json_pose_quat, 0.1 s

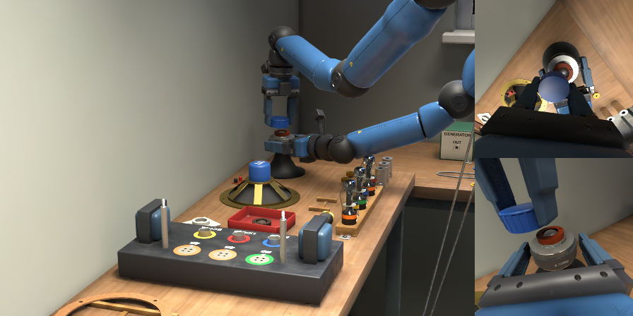R 683 88 88, 99 7 -8, 7 -100 0, 94. L 669 110 160, 4 3 -100, -42 -91 -4, 55. Base. Camera -924 1567 643, 75 -61 -26, -64 -77 -2
{"right": {"position": [0.683, 0.088, 0.088], "rotation": [0.023, -0.736, -0.025, -0.676], "gripper": 0.094}, "left": {"position": [0.669, 0.110, 0.160], "rotation": [0.019, -0.976, 0.215, -0.017], "gripper": 0.055}, "base": [0.000, 0.000, 0.000]}

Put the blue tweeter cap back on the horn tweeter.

{"right": {"position": [0.683, 0.088, 0.089]}, "left": {"position": [0.678, 0.091, 0.156], "rotation": [0.002, -0.973, 0.230, -0.004], "gripper": 0.045}}
